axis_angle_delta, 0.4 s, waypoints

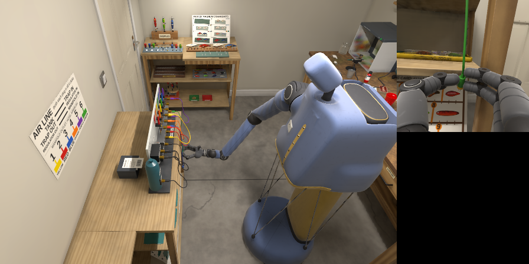R 777 -511 485, 100 -4 8, -4 -100 0, 7, tips 0 -18 158, 15 11 160, -15 12 160. Base. Camera 656 935 2076, -1 -73 -69, -100 1 0

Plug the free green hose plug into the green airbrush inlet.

position: -5.6 0.3 4.4; rotation: -0.66 0.19 0.72 9.1; gripper: 0.0; thumb: 0.0 1.9 -1.0; index: 0.0 -1.5 -0.8; middle: 0.0 -1.6 -0.9
base: 0.0 0.0 0.0
